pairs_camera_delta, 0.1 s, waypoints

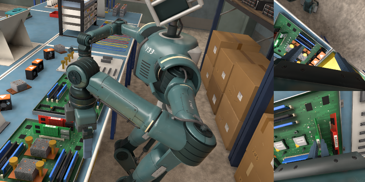R -293 -87 1300, -12 86 50, 9 -49 87, 11. L -151 134 654, -12 85 51, 37 51 -78, 110. Base. Camera 679, 12 -86 -50

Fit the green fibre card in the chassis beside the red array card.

R: position x=+1 y=-3 z=-2 rotation rx=-0.4 ry=+0.1 rz=-0.3 grip=-11 | L: position x=-1 y=-1 z=+0 rotation rx=-0.2 ry=-0.2 rz=+0.3 | base forward=-1 left=+0 turn_left=+0.0
